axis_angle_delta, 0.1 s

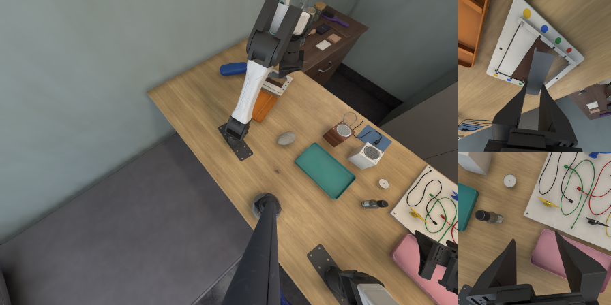R 343 -325 114, 39 23 -89, 63 -77 8, 75. L 444 469 54, 29 -8 -95, 66 74 14, 27. Camera -129 48 620, 20 32 -92, 85 -53 0

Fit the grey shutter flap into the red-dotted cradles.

right position: 0.0 0.0 0.0
left position: 2.0 0.8 -0.2; rotation: 0.12 -0.14 -0.98 16.6; gripper: 2.4
